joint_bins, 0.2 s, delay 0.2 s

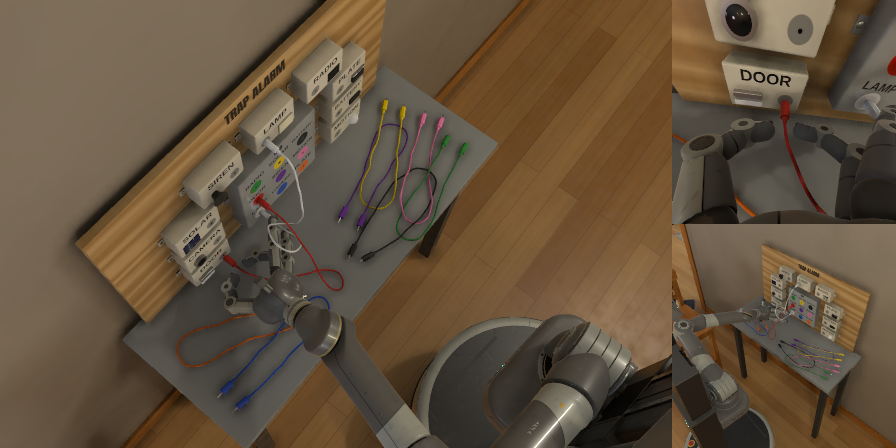R joints -96 71 -81 110 127 19 17, 700 353 67, 92 6 -39, 11 -99 10, 22, tips 0 -23 158, 30 123 159, 0 21 160, -30 125 157. Torso joints 496. Base. Camera 238 573 1490, 25 -29 -92, -70 -71 3

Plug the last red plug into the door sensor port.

128 128 128 128 128 128 128 16 128 129 128 128 128 128 128 126 128 128 128 128 128 128 128 128
